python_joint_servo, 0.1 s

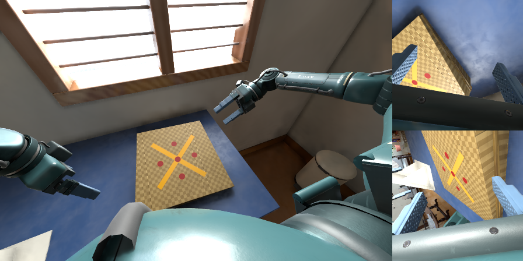R joints 94 69 -111 86 -28 66 -13, 467 -280 184, 2 83 -56, 14 -56 -82, 95. L joints 119 57 -118 131 -82 68 -162, 358 178 201, 10 -15 -98, 79 61 -1, 110. Torso joints 368. Base. Camera 105 -30 538, 65 -26 -71, -37 -93 0
right.servo_j([1.648, 1.202, -1.933, 1.493, -0.487, 1.160, -0.234])
right.gripper.move(0.095)
left.servo_j([2.085, 0.988, -2.058, 2.290, -1.439, 1.180, -2.828])
left.gripper.move(0.110)
torso.move(0.368)
base.move(0.000, 0.000, 0.000)

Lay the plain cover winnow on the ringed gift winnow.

finish()
